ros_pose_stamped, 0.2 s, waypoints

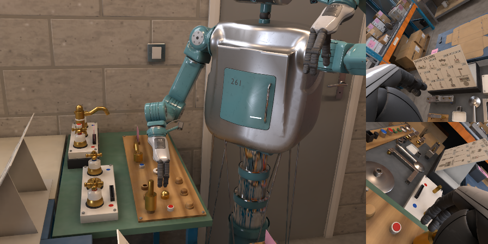R 431 -117 97, 0 0 -100, 71 70 0, 43, tips 15 18 124, 21 76 125, 4 76 126. L 401 318 530, 0 0 -100, -100 0 0, 96, tips 15 12 123, 21 -106 124, 4 -106 125. Base. Camera 1289 598 696, -75 -56 -34, -61 79 3
right_pose: {position: {x: 0.4314, y: -0.1175, z: 0.0968}, orientation: {x: -0.384, y: -0.923, z: 0.001, w: 0.002}}
right_gripper: {position: 0.0435}
right_thumb: {thumb_x: 0.0150, thumb_y: 0.0176, thumb_z: 0.1245}
right_index: {index_x: 0.0213, index_y: 0.0760, index_z: 0.1250}
right_middle: {middle_x: 0.0037, middle_y: 0.0761, middle_z: 0.1256}
left_pose: {position: {x: 0.4009, y: 0.3184, z: 0.5304}, orientation: {x: 0.707, y: -0.707, z: -0.001, w: 0.001}}
left_gripper: {position: 0.0960}
left_thumb: {thumb_x: 0.0152, thumb_y: 0.0120, thumb_z: 0.1231}
left_index: {index_x: 0.0212, index_y: -0.1057, index_z: 0.1242}
left_middle: {middle_x: 0.0041, middle_y: -0.1062, middle_z: 0.1253}
base: {forward: 0.0000, left: 0.0000, turn_left: 0.000}

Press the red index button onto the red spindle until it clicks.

right_pose: {position: {x: 0.4354, y: -0.0793, z: 0.0695}, orientation: {x: -0.349, y: -0.937, z: 0.002, w: 0.002}}
right_gripper: {position: 0.0432}
right_thumb: {thumb_x: 0.0151, thumb_y: 0.0178, thumb_z: 0.1245}
right_index: {index_x: 0.0213, index_y: 0.0761, index_z: 0.1250}
left_pose: {position: {x: 0.4010, y: 0.3184, z: 0.5303}, orientation: {x: 0.707, y: -0.707, z: -0.001, w: 0.001}}
